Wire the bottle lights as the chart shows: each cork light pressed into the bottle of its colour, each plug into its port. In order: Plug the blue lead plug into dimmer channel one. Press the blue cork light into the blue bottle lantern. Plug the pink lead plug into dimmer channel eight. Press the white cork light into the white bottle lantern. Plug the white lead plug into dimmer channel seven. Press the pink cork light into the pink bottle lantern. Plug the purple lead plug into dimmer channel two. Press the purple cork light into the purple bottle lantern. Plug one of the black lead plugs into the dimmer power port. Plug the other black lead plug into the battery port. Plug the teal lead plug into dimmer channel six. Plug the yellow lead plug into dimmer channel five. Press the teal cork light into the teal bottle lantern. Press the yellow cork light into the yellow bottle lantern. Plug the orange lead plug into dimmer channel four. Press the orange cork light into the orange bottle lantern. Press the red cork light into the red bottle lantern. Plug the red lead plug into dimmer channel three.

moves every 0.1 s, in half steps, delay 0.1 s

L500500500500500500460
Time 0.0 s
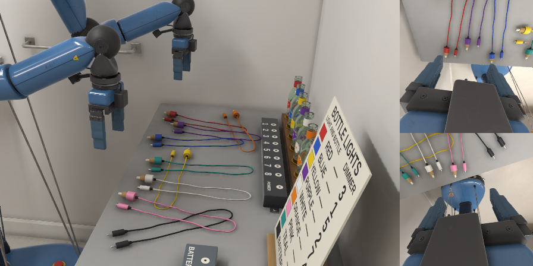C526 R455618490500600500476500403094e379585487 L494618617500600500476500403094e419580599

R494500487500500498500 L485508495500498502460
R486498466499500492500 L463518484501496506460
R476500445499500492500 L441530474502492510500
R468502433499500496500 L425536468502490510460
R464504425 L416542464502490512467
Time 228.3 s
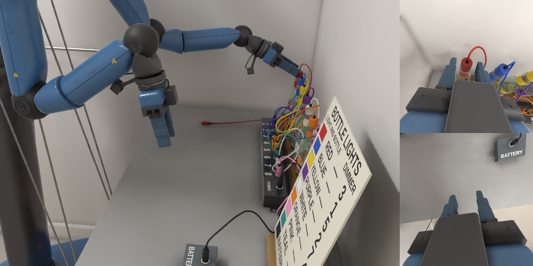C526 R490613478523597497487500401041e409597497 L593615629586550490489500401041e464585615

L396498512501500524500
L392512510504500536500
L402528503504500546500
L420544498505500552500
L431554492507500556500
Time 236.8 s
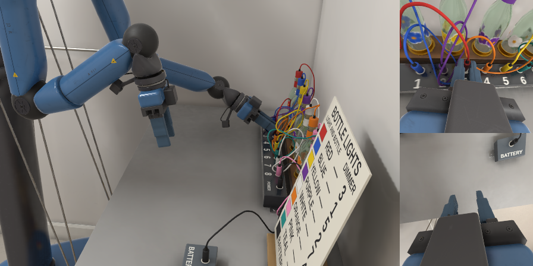C526 R490613478523597497487500401041e409597497 L573651581582551476472501404012e451591602

hold
L500502500
L500504500
L500506500
L498510500
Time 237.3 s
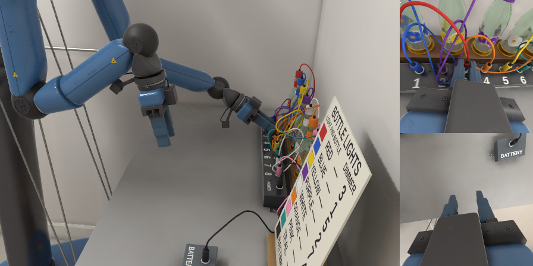C526 R490613478523597497487500401041e409597497 L573652582582551476472501404012e451591602

L498512500500500502500
L498512500
L496512500
hold
hold
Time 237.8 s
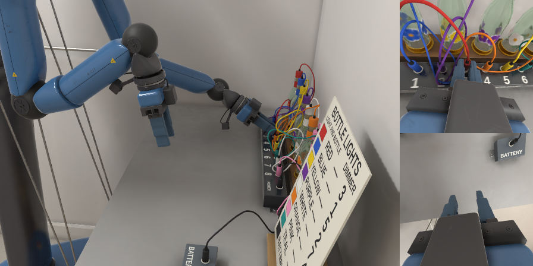C526 R490613478524597497487500401041e409597497 L573653581583551476472500404013e452591602

L496516502
L496522502500502506500
L496526502
L494532502502500506500
L494532502
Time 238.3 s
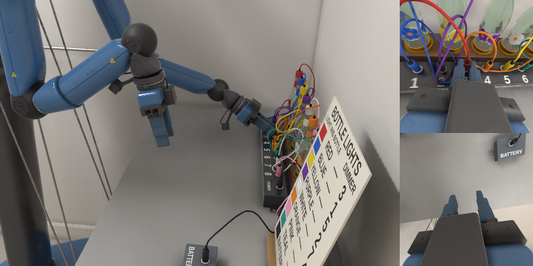C526 R489613478524597497487500401041e409597497 L573654581582551475471500404013e453591602

L496522502
L498510500500500504500
L502500500500500502500
L502496500500500500500
hold
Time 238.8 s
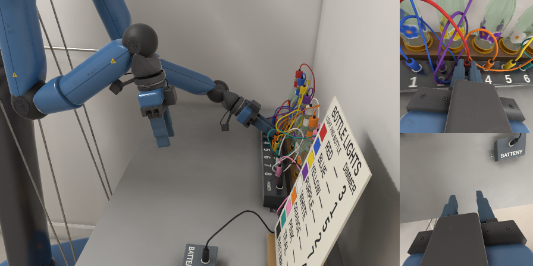C526 R490613478523597497487500401041e409597497 L573655581582551475471500404013e452591602

hold
L502496502500500498518
hold
hold
hold
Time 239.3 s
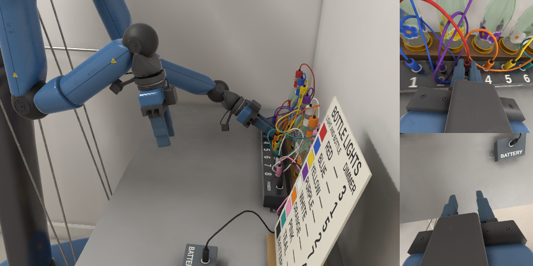C526 R490613478523597497487500401041e409597497 L573655581582551475471500404013e452591602

hold
hold
L496498500
L480488503
L460474510500500502500
